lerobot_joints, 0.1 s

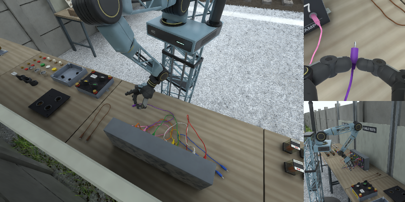R joints -7 73 14 142 31 -79 97, 476 61 119, 63 -21 -75, -32 -95 0, 6, tips 0 -16 158, 30 106 172, 0 13 160, -30 100 174. Torso joints 822. Camera 781 546 855, -43 -46 -78, -70 71 -3
{"j1.pos": -7.2, "j2.pos": 73.3, "j3.pos": 14.3, "j4.pos": 142.3, "j5.pos": 30.7, "j6.pos": -78.5, "j7.pos": 97.0, "grip.pos": 4, "thumb_x.pos": 0.0, "thumb_y.pos": -16.3, "thumb_z.pos": 158.0, "index_x.pos": 30.3, "index_y.pos": 106.0, "index_z.pos": 171.6, "middle_x.pos": 0.0, "middle_y.pos": 13.2, "middle_z.pos": 160.3, "ring_x.pos": -30.3, "ring_y.pos": 100.1, "ring_z.pos": 174.1, "t1.pos": 822.5}

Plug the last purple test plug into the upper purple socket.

{"j1.pos": -6.1, "j2.pos": 69.6, "j3.pos": 11.3, "j4.pos": 143.3, "j5.pos": 19.5, "j6.pos": -75.9, "j7.pos": 93.9, "grip.pos": 0, "thumb_x.pos": 0.0, "thumb_y.pos": -4.9, "thumb_z.pos": 151.5, "index_x.pos": 30.3, "index_y.pos": 107.9, "index_z.pos": 170.5, "middle_x.pos": 0.0, "middle_y.pos": -5.3, "middle_z.pos": 149.3, "ring_x.pos": -30.3, "ring_y.pos": 97.2, "ring_z.pos": 175.1, "t1.pos": 822.4}
